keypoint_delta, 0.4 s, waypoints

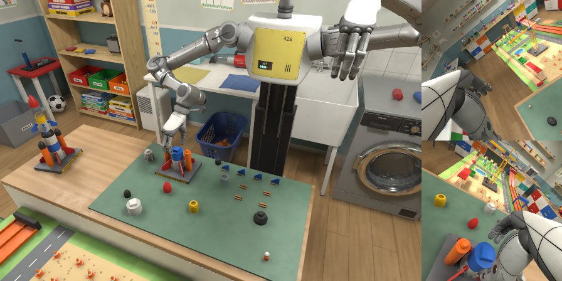R -158 692 897, 0 100 0, -64 0 -77, 61, tips 12 12 134, 25 89 135, 7 89 135, -11 43 71. L 310 235 625, 0 100 0, 39 0 92, 104, tips 9 10 133, 25 -112 135, 7 -113 135, -11 -113 131. Base. Camera 830, -1 59 81, 100 1 0

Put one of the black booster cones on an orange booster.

R553458508485500489514500509t502509500i500491500m500491500r500500500 L500500500500500500500500500 B500500500
